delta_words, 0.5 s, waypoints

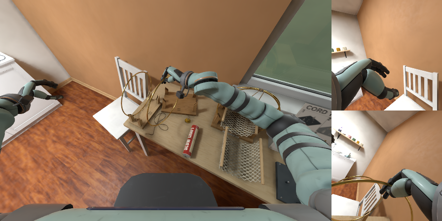R -12 332 418, -55 78 30, -39 -56 73, 0, tips 12 51 98, 18 35 103, 4 32 100. L -440 326 349, 35 70 62, 57 37 -74, 44, tips 12 -11 105, 18 -68 105, 3 -67 106. Base. Head 0 50. Camera 1457, 0 79 61, 100 0 0

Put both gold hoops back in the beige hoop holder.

R left 101 down 15 away 77 tipnear 2 ccw 5 tipright 3 open 1t503509494i498491495m500499500 L down 1 away 1 tipaway 0 open 1t501501500i500500501m500501500 B500500500
